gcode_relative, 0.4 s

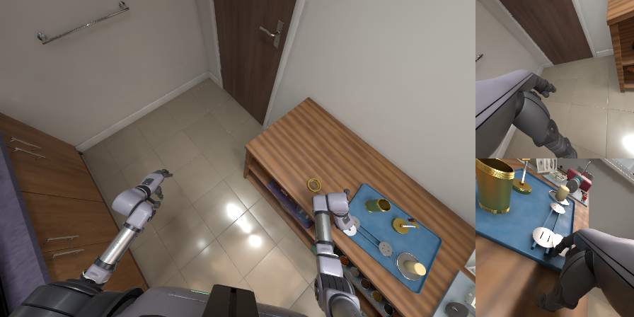R 309 -493 22, 9 -8 -99, -66 -75 0, 48, tips 15 4 124, 24 88 125, 5 44 74, -11 40 66, -27 37 60. L 315 383 117, 0 0 -100, -100 0 0, 96, tips 15 12 123, 26 -105 124, 5 -106 125, -16 -106 122, -40 -102 103. Base. Camera 215 9 888, 36 6 -93, 16 -99 0

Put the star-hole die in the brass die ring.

T1 G91 G1 X-5.6 Y-4.5 Z22.3 A-0.7 B-1.2 C0.0 S47.6
